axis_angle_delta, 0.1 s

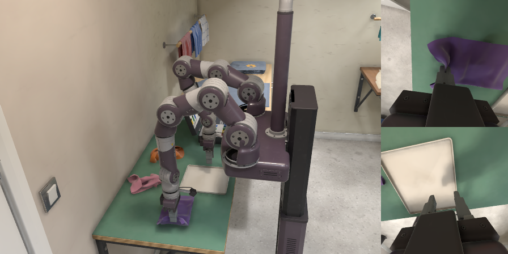R 258 -205 91, -1 0 -100, 4 -100 0, 46. L 336 198 47, 0 2 -100, 5 -100 -2, 3. Base. Camera -45 1204 1040, 24 -85 -47, -97 -24 -6

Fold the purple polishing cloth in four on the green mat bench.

right position: 0.0 0.0 0.0
left position: 0.3 -1.5 2.0; rotation: 0.99 0.14 0.00 3.0; gripper: 0.1
base: 0.0 0.0 0.0
